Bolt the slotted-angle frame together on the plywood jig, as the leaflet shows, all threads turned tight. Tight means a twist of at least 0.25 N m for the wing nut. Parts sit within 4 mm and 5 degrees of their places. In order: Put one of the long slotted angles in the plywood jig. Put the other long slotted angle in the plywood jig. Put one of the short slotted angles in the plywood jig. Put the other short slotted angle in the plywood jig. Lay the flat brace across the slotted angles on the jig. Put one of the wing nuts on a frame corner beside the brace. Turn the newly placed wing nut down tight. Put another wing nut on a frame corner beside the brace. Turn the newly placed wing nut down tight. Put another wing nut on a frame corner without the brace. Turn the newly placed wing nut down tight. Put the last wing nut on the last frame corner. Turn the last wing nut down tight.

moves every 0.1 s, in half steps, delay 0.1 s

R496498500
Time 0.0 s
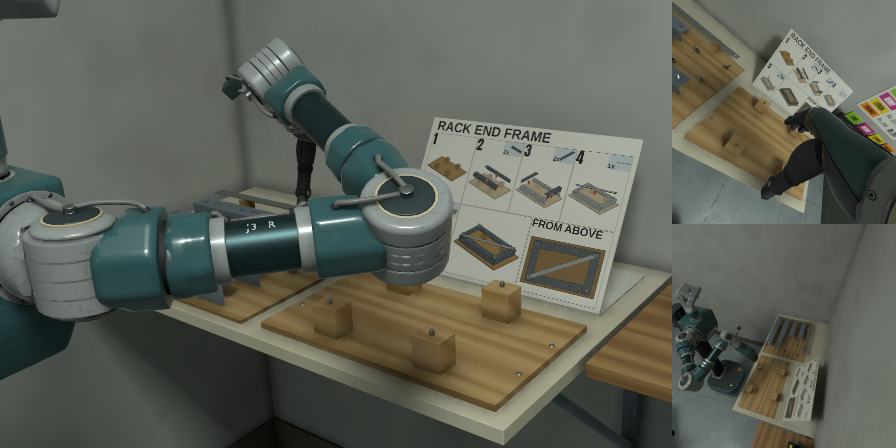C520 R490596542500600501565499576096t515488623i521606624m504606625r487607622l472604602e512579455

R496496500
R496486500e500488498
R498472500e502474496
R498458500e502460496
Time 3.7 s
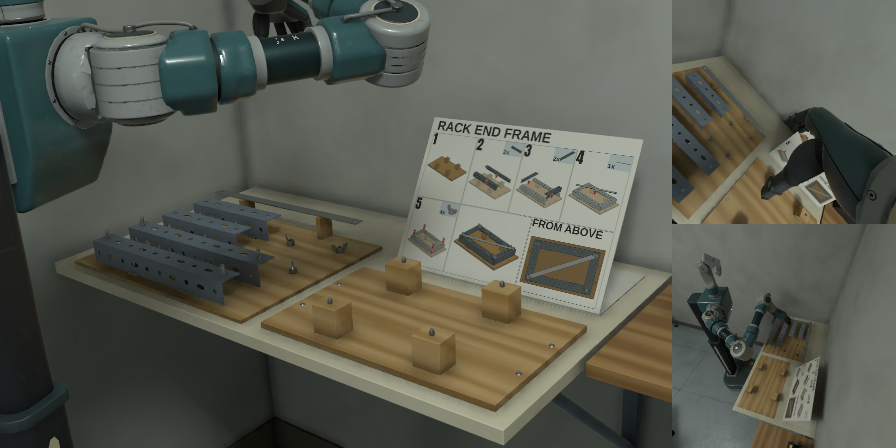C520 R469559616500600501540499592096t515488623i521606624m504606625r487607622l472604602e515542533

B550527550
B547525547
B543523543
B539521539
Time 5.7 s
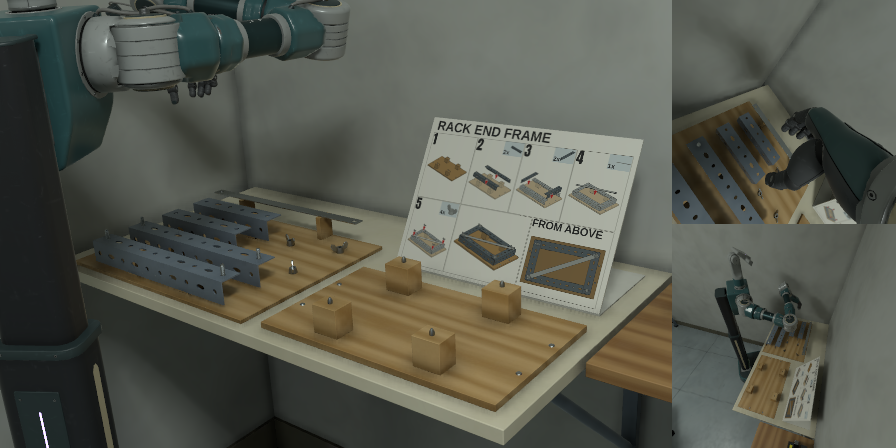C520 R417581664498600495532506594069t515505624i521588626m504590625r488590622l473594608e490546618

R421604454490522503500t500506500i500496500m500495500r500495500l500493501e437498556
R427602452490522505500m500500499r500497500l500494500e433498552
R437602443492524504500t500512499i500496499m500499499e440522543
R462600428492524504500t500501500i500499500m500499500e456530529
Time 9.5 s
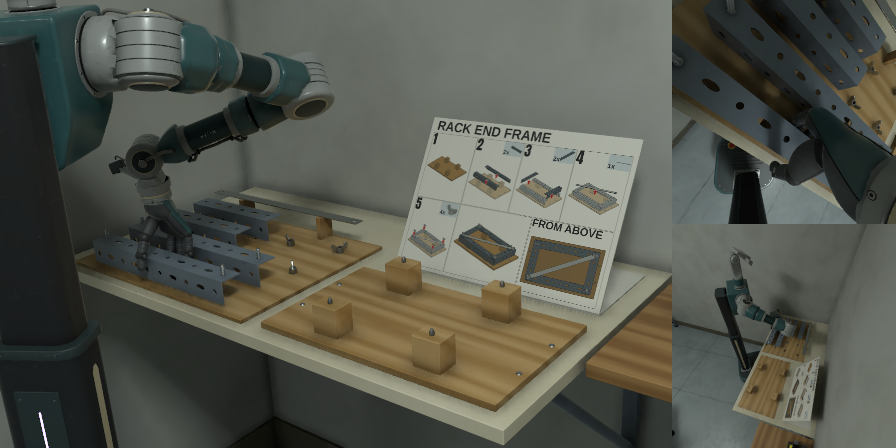C520 R400654624465583457553555564039t515521624i521574625m504577625r488574622l472576609e480571621

R496504496492500508500t499502500i500496500m500496500r500495500l500494500
R496504496t499499502i500498501m500496501r500495500l500495500
Ri500496501m500496501r500495500l500495500
Rt500503500i500496500m500496500r500495500l500495500
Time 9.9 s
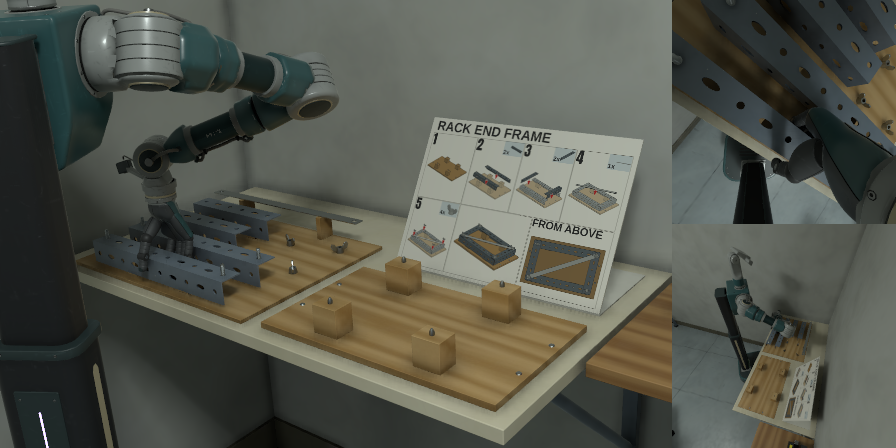C520 R399654624461579453550561561028t515526624i521568625m504571625r488568622l472570609e482571619

Rt500505500i500494500m500495500r500495500l500495500
Rt500505500i500493500m500494500r500495500l501495500
Rt500504500m500495500r500495500l501495500
Rt500505500i500496500m500495500r500495500l500495500
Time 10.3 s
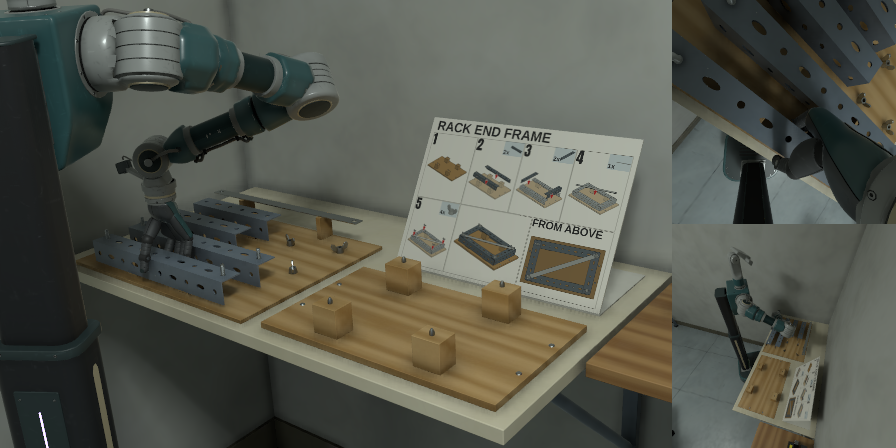C520 R399654624461579453550561561017t515531625i521561626m504565626r488562622l472564609e482571619

Rt500505500i500500499m500494500r500495500l500501500
Rt500500499r500495500
Rt500500499m500494499r500494500
Rt500510497i500495499m500498499r500497500l500499500
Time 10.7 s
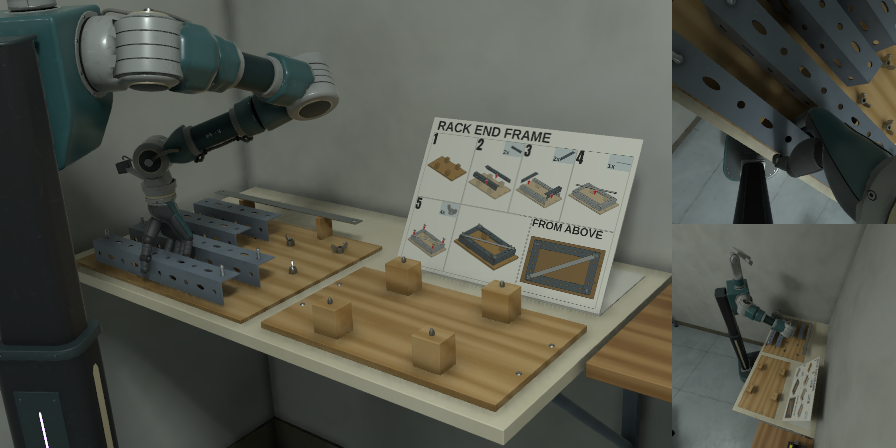C520 R399654624461579453550561561013t515532625i521561625m504560626r488556622l472564609e482571619

Rt502523493i499489497m500495497l500499500
Rt504533486i499483494m500492496r500498499l500498500
Rt504533485m500490495r501496498
Rt503531486r501495497l500498500
R498498498t503529487m501490495r501494497l501497499
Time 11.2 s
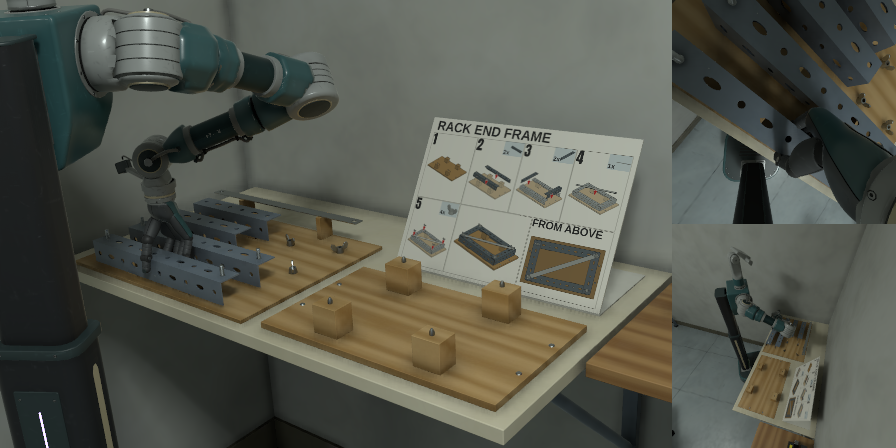C520 R399654624461579453550561562006t516537623i520557624m503559625r488555622l472563609e482571619

R498488498r501494497
R496472496
R494448496
R498428496i500485494r500496498l499500500
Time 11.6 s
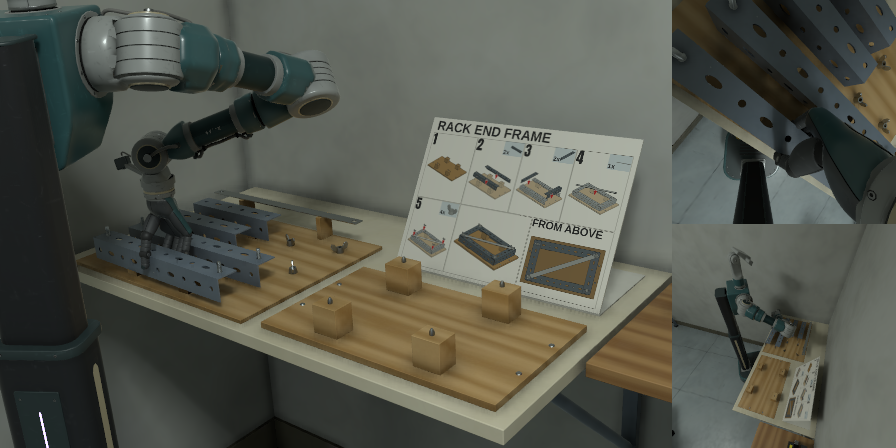C520 R399651623461579453550561561006t516537623i520557624m504558625r488553621l473561608e482570620

R512408497
R534402496
R574432494
R610470490498500500500e585450401
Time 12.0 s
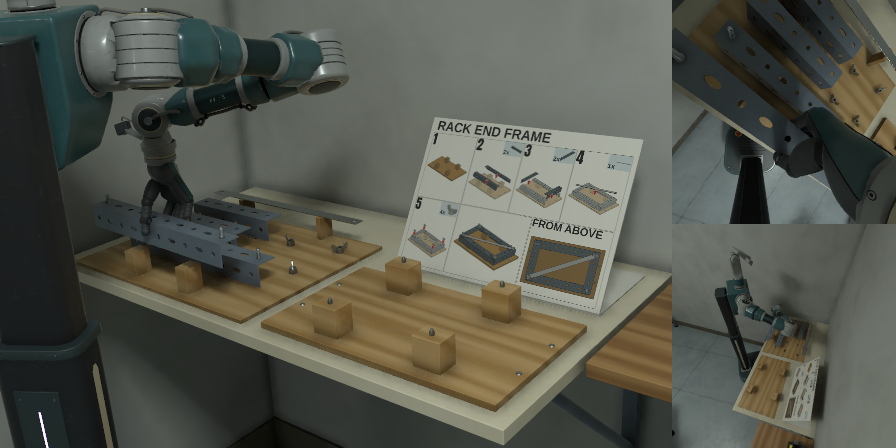C520 R404633623461579453550561561006t517536623i522557624m504558624r488553621l472562609e488561618

R630492489e585456377
R630494491t501530487m500492497r500498499l501498500
R628496491
R626496489
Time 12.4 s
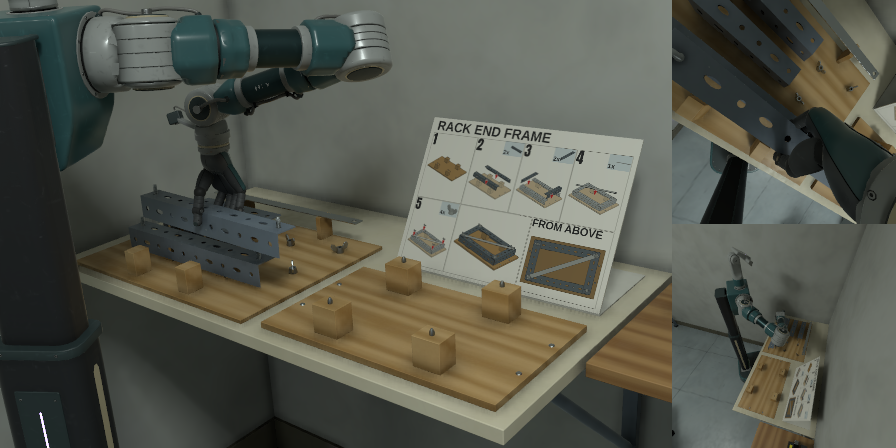C520 R431631621460579453550562561006t516536624i522557624m504558624r488553621l473562609e505552594

R625496483
R627496475
R622494461
R615494445500498498500
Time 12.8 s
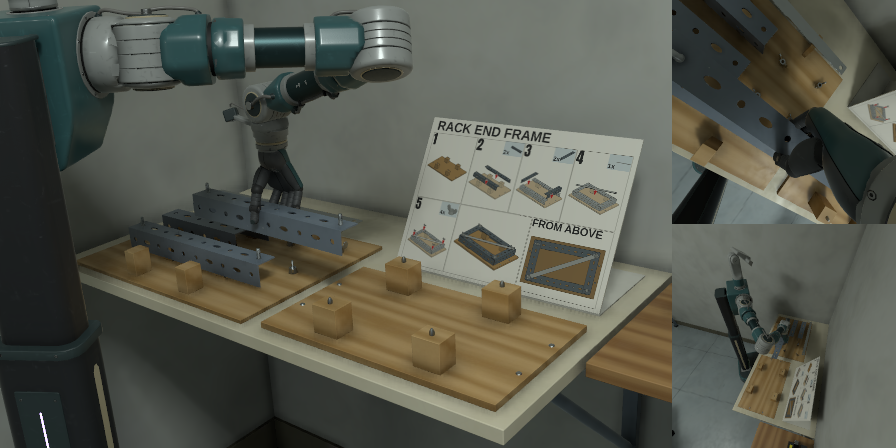C520 R459631617460579453550562561006t516536624i522557624m504558624r487553620l473562609e512547566

R604494426
R593494413e471488367
R574494396e462488366
R558494387e449488369
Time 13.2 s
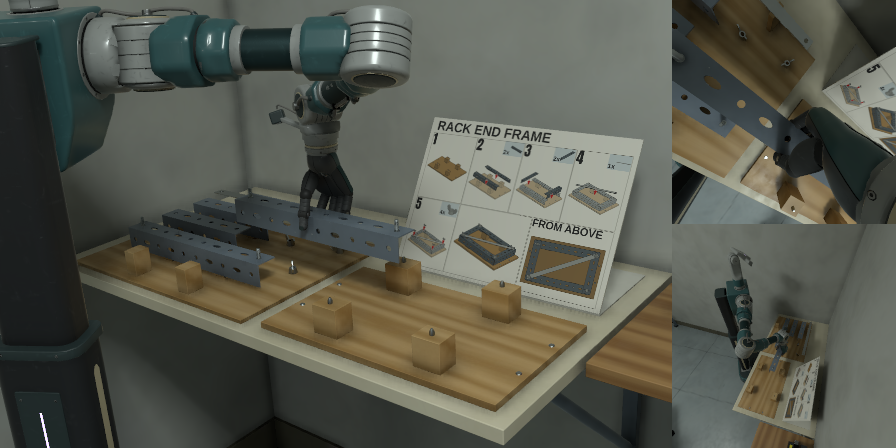C520 R481631601461579453550561561006t516536624i522557624m504558624r487553620l473562609e510544538

R541494378e435482373
R531494374e425476382
R521494371e416468391
R517494369e411460405
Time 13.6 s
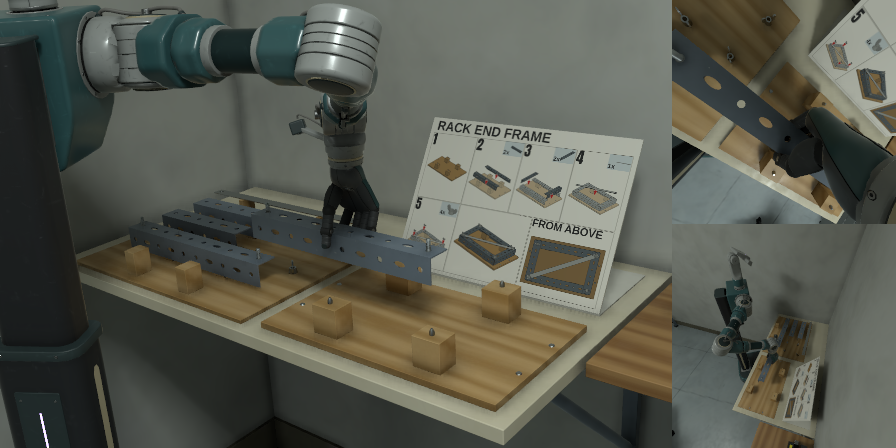C520 R490630575461579453550561561006t516536624i522557624m504558624r487553620l473562609e497541511

R513494369498500500500e418440430
R513494373e438404465
R513496383t500530487e460392496
R512502397e479406517
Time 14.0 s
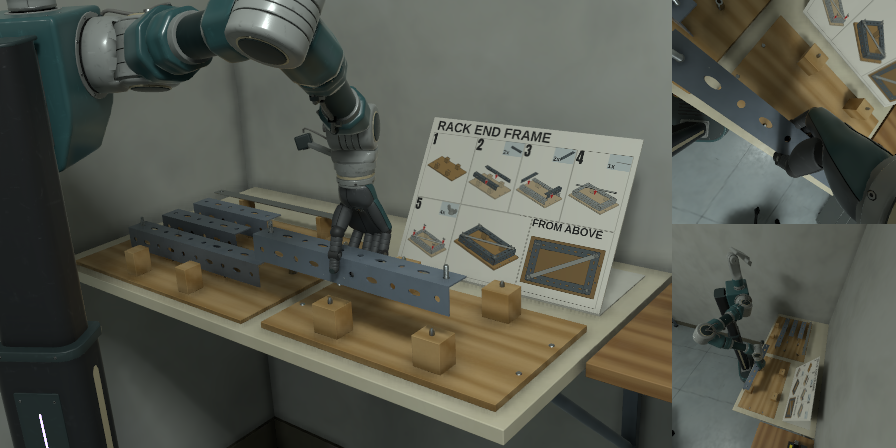C520 R493630547461579452550562561006t516536624i522557624m504557624r487553620l473562609e480527495

R510520425e510440535
R507538454e537472544
R503550480e557498555
R500554494e563512559
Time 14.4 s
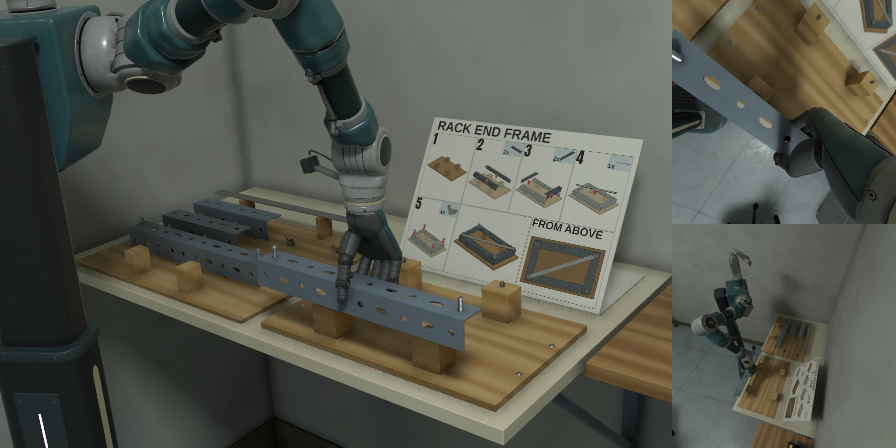C520 R495636533461579452550562561006t516536624i522556624m504557624r487553620l473562609e480513501

R498548502e557520555
R498534504e540518540
R496516502i498485494e523512525
R496502502
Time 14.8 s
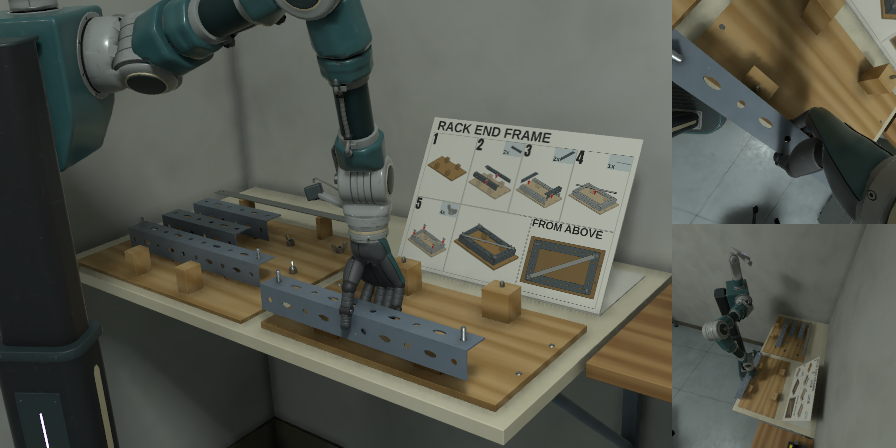C520 R496646533461578452550562561006t516536624i522557624m504558624r487553620l473562609e491515512

hold
hold
hold
R498498502500500498500
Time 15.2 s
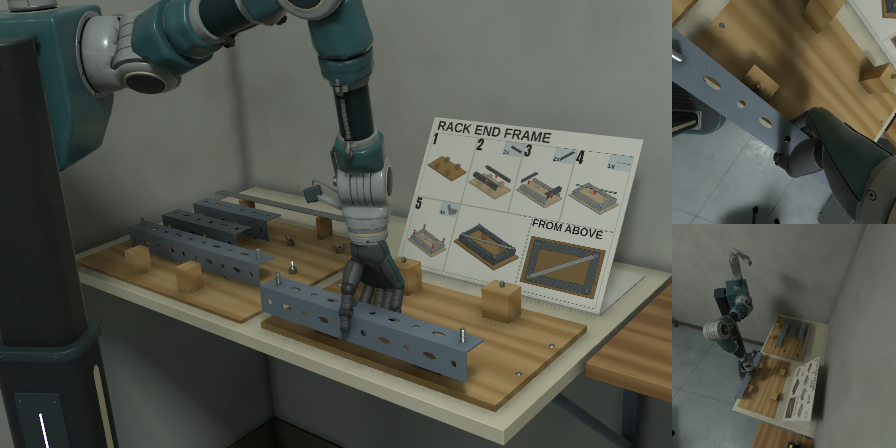C520 R495646532461579452550562561006t516536624i522556624m503558624r487553620l473562609e492516513

hold
R496496502
hold
hold
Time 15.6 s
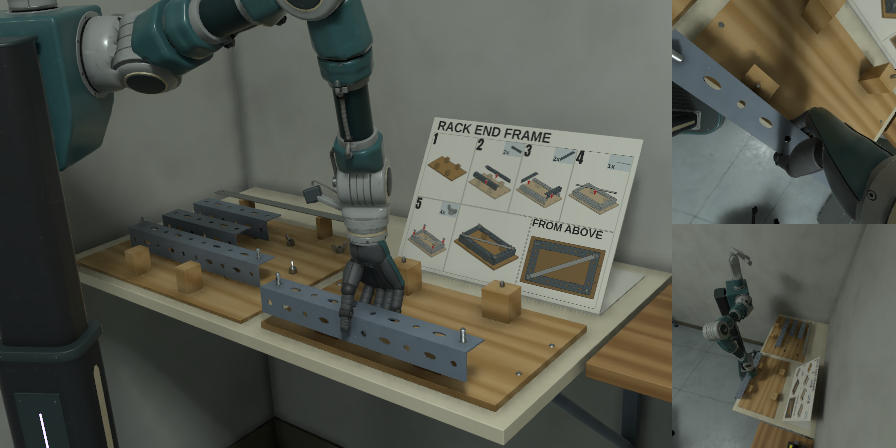C520 R495646532461579452550562561006t516536624i522556624m503557624r487553620l473562609e492516512

hold
hold
R496498504
R496498506t500529487i498484493m501493497r501498500
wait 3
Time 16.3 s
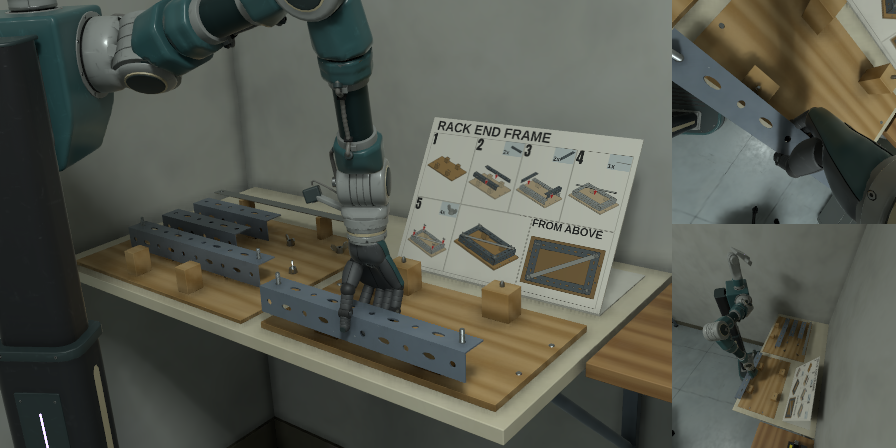C520 R495646533461579452550562561006t516536624i522556624m504557624r488553621l473562609e492516512

R507500514e517502525
R517504523500498500500e528504540
R524508529e528510536
R522508527502498498500
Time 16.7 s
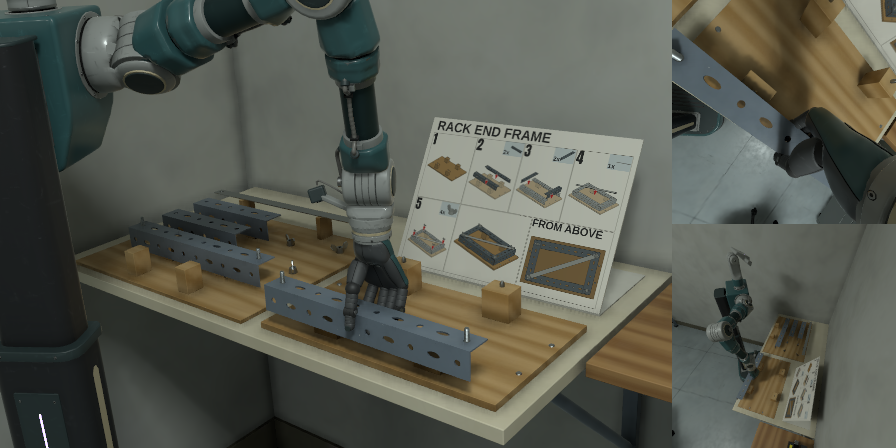C520 R498647535461579452549562561006t516536624i522556624m504557624r488553621l473562609e495516516

R515508521
R509510516
R503510510
R500512506
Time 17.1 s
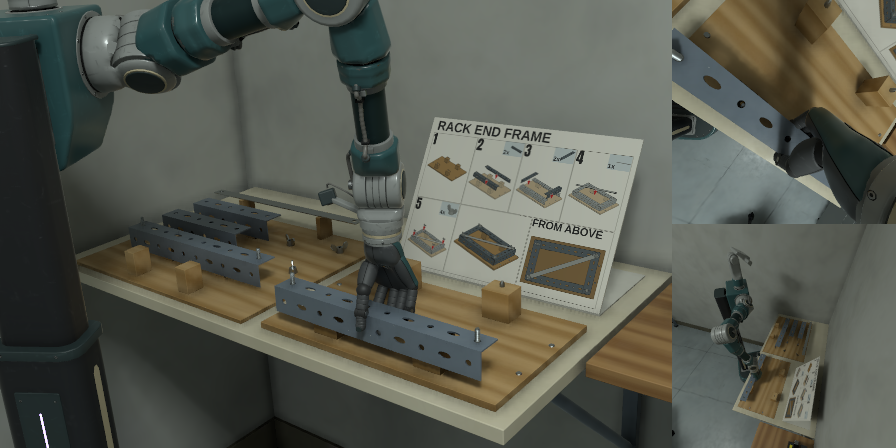C520 R501650539462579452549561562006t516536624i522556624m504557624r488553621l473562609e498519520

R498512502
R496512502
R496506504
hold
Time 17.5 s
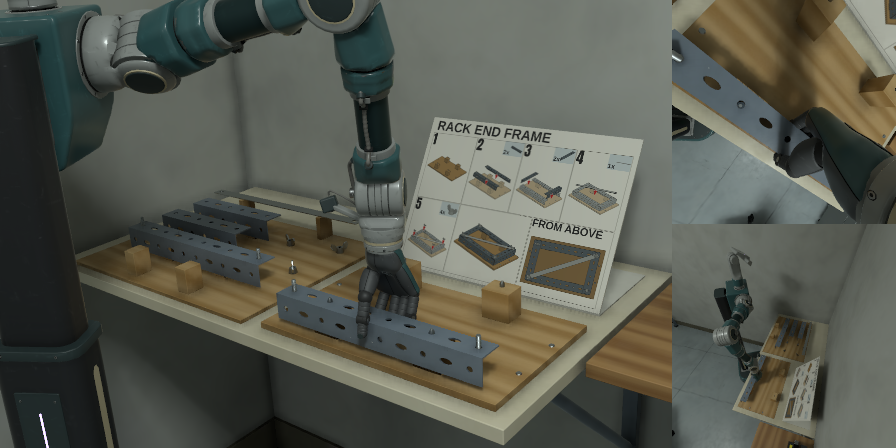C520 R502653539462580453550561562006t515536624i522556624m504557624r488553621l473562609e500521521

hold
hold
hold
R498496504500500498500
hold
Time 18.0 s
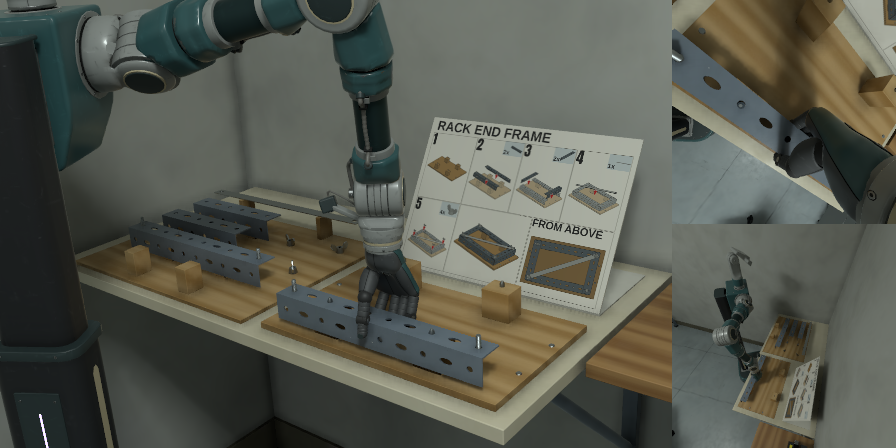C520 R502653539463580453550560562006t515536624i522556624m504557624r488553621l473562609e499521521

Rm501494498r500497499l501497499
hold
R496496504500500498500
hold
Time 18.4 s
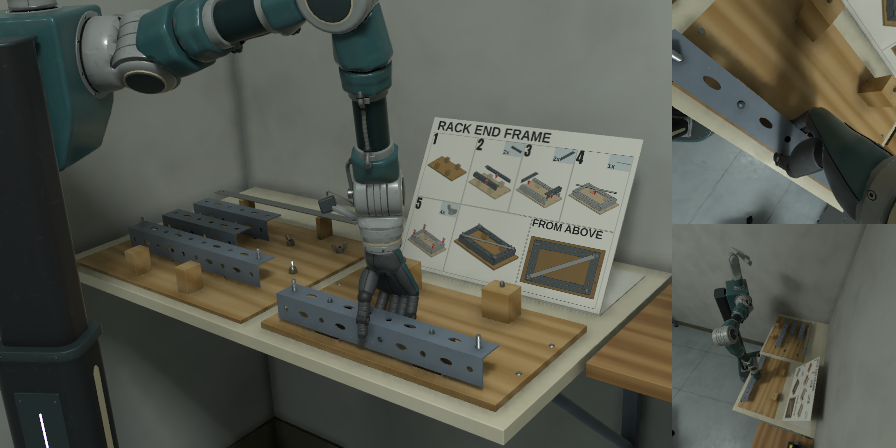C520 R502653539463580453550560563006t515536624i522556624m505557624r488553621l473561608e499521520

hold
hold
R496502502496500504500t500521492i498489496m500496499r500499499l500499500
R496502502494500506500t500506498i499497499m500499500r500499500
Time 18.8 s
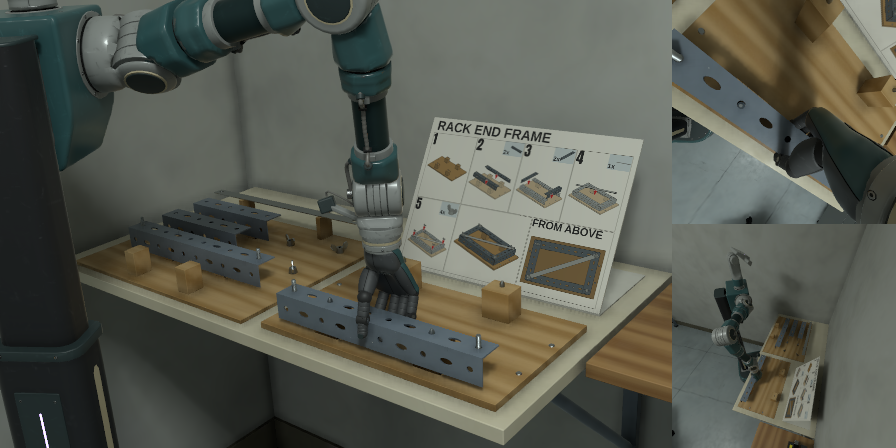C520 R502653539463580453551559563006t515536624i522556624m505557624r488553621l473561608e499521520

Rt500499500i500501500m500501500r500501500l500501500
R496500502496500504500i501502500m500502500r500502500l500502500
R498498502494500504500t500500499i501503500m500503500r500503500l500503500
R498496502492500504500t500500499i501503500m500503500r500503500l500503500
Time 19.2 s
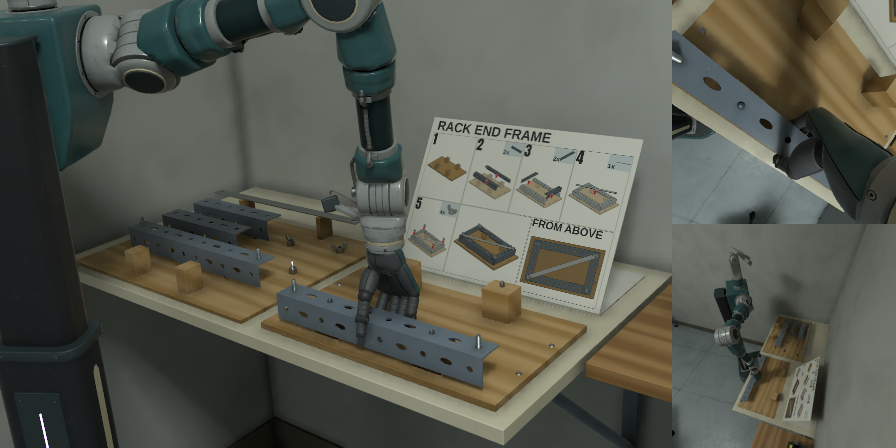C520 R501653539460578451548563561011t515532624i522557624m505558624r488554621l473562608e500522523

R500494504490502507500t500495500i500507501m500507501r500509500l500507500
R500490504488502509500t500487500i500514501m500513500r500514500l500512501
R500488506488502509500t500479500i499519501m500515500r500518501l500514501
R500486506488502509500t500484500i499515501m500515500l500513500
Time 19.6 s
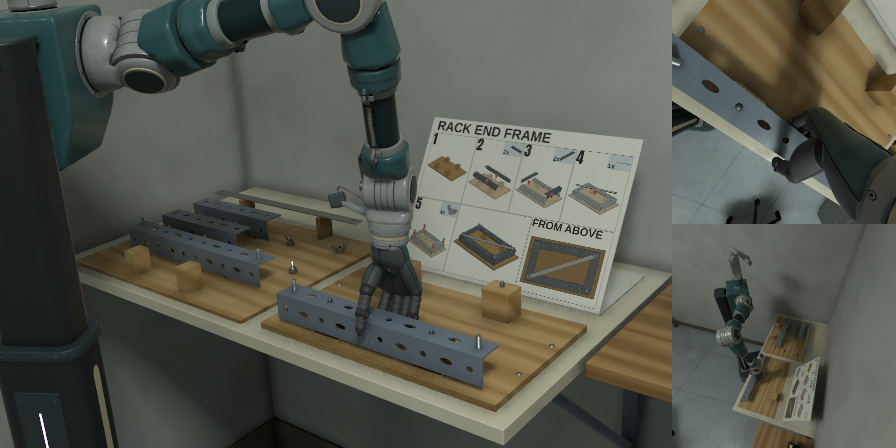C520 R502651540456572446546569556029t515524624i522568625m505569625r488565621l473572609e501522524

R505484512490502509500t500492501i499509501r500512500
R511484517492500506500r500508500l500504500
R517484525
R522484529t500501500l500501500
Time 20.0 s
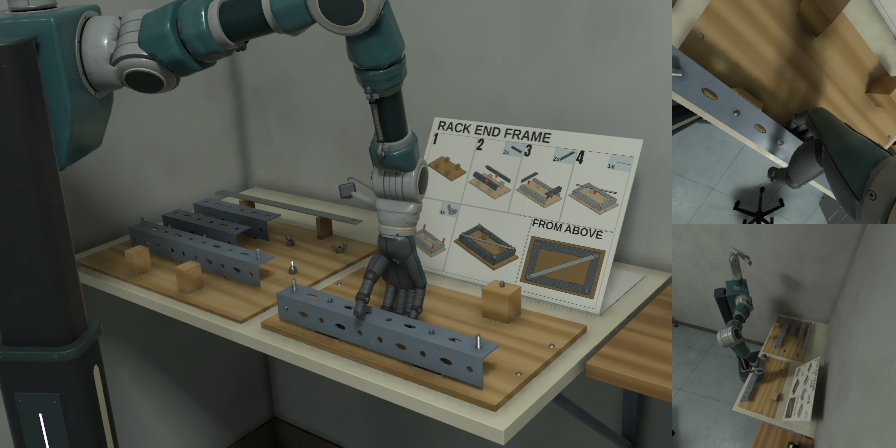C520 R504648542452566442542575551053t515512625i521580626m505580625r488580622l473583609e502523525

R524474529504500498500
R522460527510500491500
R513432517515500487500
R499410512519500483500e441440439
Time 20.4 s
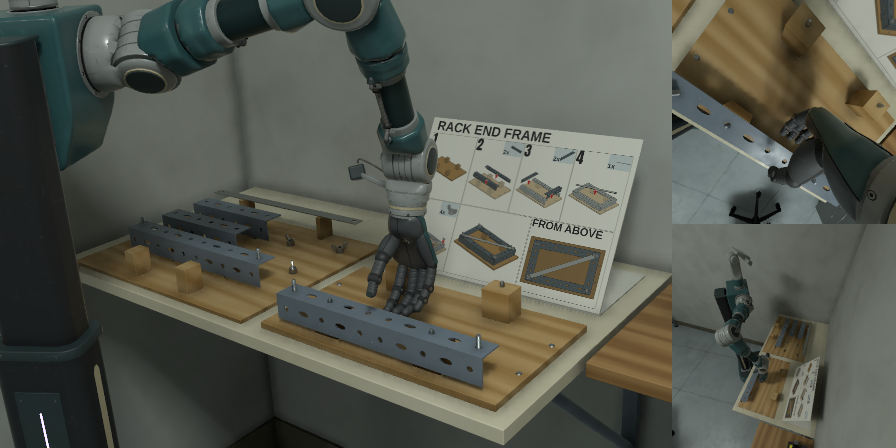C520 R509641548455570445545571554052t515513625i521580626m505581625r488581622l473583609e501521523

R488406535521500481500
R480422569521500483500
R476456602517500487500
R475488622512500491500e532522528
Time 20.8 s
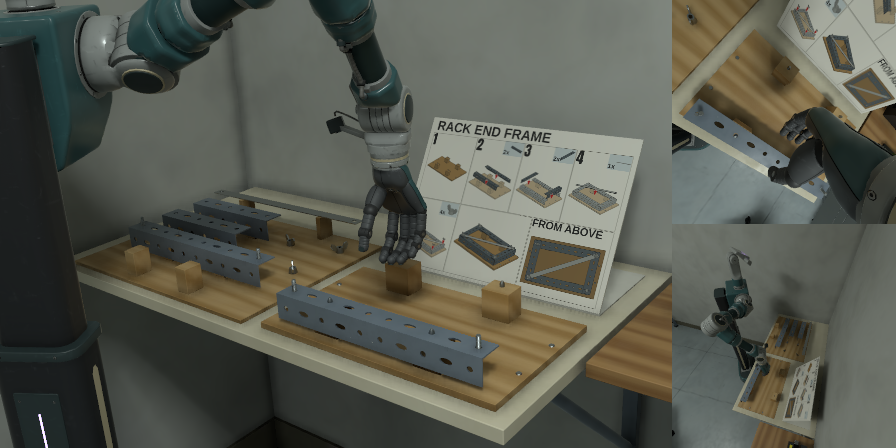C520 R507624558465583457553556564052t515513625i521580626m505581625r488581622l473583609e489508513

R473504630508500496500e550546541
R471506628508500496500e553554547
R467504624508500494500e551560553
R461504624508500494500
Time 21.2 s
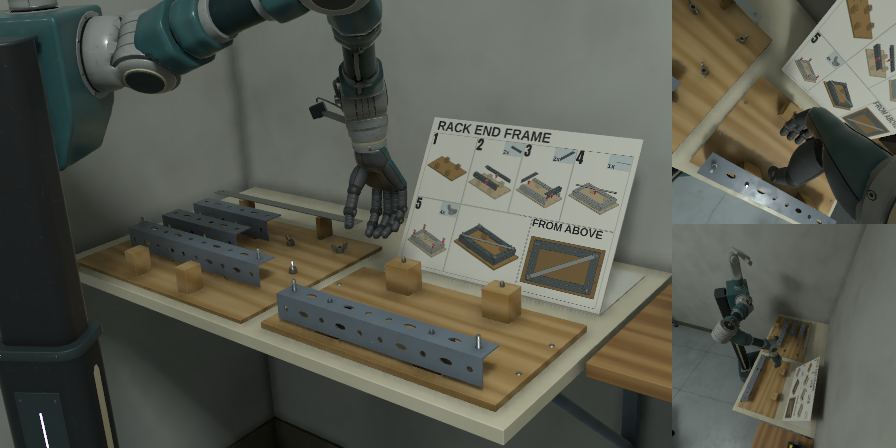C520 R502624584469587462555549567052t515513625i521580626m505581625r488581622l473583609e497515521

R453504621508500494500
R444504615508500494500
R430504608510500491500
R420504601510500491500
